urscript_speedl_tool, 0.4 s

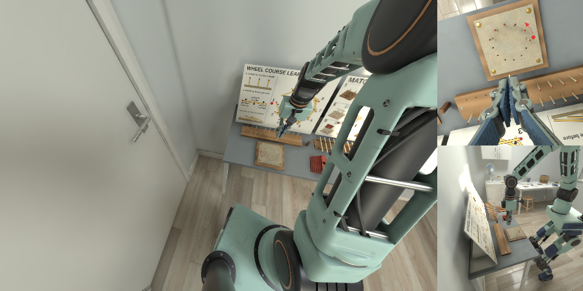R 281 527 408, 1 100 1, -98 1 22, 1. Camera 648, 0 84 54, 100 0 0

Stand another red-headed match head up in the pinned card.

speedl(in_tool([0.108, -0.049, 0.060, 0.00, 0.00, 0.00]), a=5)
rq_move(255)
